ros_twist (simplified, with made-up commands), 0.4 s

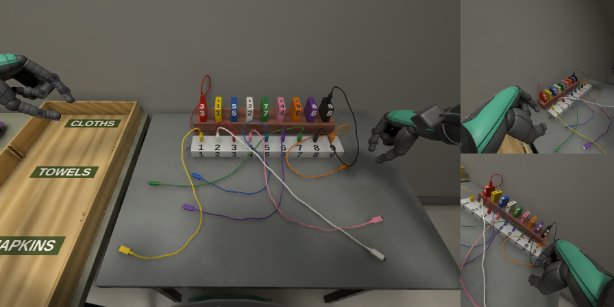R 404 -319 212, -1 10 -99, 100 6 -1, 8, tips 15 31 124, 15 63 125, 6 44 74, -10 40 65, -22 39 59. L 423 312 325, 3 -57 -82, -91 33 -26, 13, tips 15 -27 124, 15 -67 126, 6 -44 74, -10 -40 66, -22 -39 60. Base. Head 0 48. Camera 99 0 580, 63 0 -77, 0 -100 0

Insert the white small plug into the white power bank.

right_twist: {linear: {x: -0.041, y: -0.015, z: -0.088}, angular: {x: -0.53, y: 0.18, z: -0.38}}
right_gripper: {position: 0.008}
right_thumb: {thumb_x: 0.000, thumb_y: 0.000, thumb_z: 0.000}
right_index: {index_x: 0.000, index_y: 0.000, index_z: 0.000}
right_middle: {middle_x: 0.000, middle_y: 0.000, middle_z: 0.000}
right_ring: {ring_x: 0.000, ring_y: 0.000, ring_z: 0.000}
right_little: {little_x: 0.000, little_y: 0.000, little_z: 0.000}
left_twist: {linear: {x: 0.000, y: 0.000, z: 0.000}, angular: {x: 0.00, y: 0.00, z: 0.00}}
left_gripper: {position: 0.013}
left_thumb: {thumb_x: 0.000, thumb_y: 0.000, thumb_z: 0.000}
left_index: {index_x: 0.000, index_y: 0.000, index_z: 0.000}
left_middle: {middle_x: 0.000, middle_y: 0.000, middle_z: 0.000}
left_ring: {ring_x: 0.000, ring_y: 0.000, ring_z: 0.000}
left_little: {little_x: 0.000, little_y: 0.000, little_z: 0.000}
cmd_vel: {linear: {x: 0.000, y: 0.000}, angular: {z: 0.000}}
head: {pan: 0.00, tilt: 0.00}
